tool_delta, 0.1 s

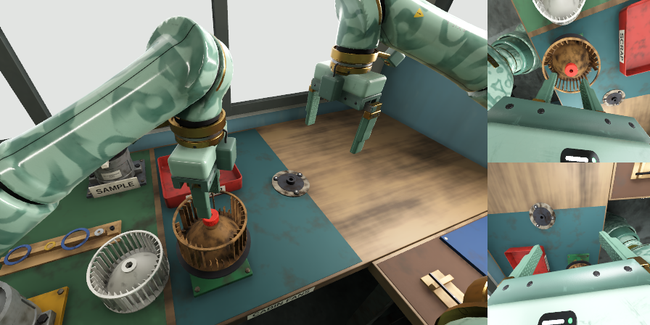R 176 239 394, 0 100 0, 50 0 -87, 110. L -57 283 256, 0 100 0, 17 0 99, 46. Base. Camera 1340, 0 63 78, 100 0 0

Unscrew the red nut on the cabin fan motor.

R500500500 L504503526499500500500 B500500500
